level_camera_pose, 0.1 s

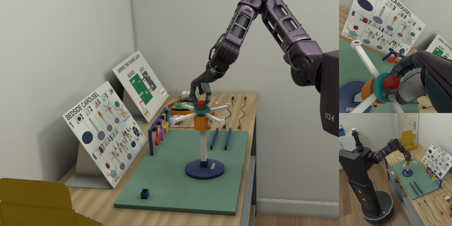R 74 466 1385, 0 100 0, -78 0 63, 25, tips 15 20 105, 20 57 105, 5 57 106, -8 34 48, -18 35 43. Base. Camera 730, -2 34 94, 100 7 0
R518616596500600500422500563025t500500500i500500500m500500500r500500500l500500500 B500500500

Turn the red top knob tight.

R519617596500600500402500522035t499494500i500506500m500507500r500500502l500500501
